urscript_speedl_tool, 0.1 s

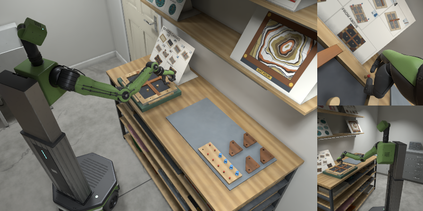R 15 1226 1485, 21 96 -16, 80 -8 59, 8, tips 18 31 106, 18 64 108, 6 43 74, -10 40 66. Base. Camera 1294, -4 70 72, 100 6 0

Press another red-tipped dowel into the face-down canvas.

speedl(in_tool([0.000, 0.000, 0.000, 0.00, 0.00, 0.00]), a=5)
rq_move(232)
set_thumb([0.000, 0.000, 0.000])
set_index([0.000, 0.000, 0.000])
set_middle([0.000, 0.000, 0.000])
set_ring([0.000, 0.000, 0.000])
set_base([0.000, 0.000, 0.00])
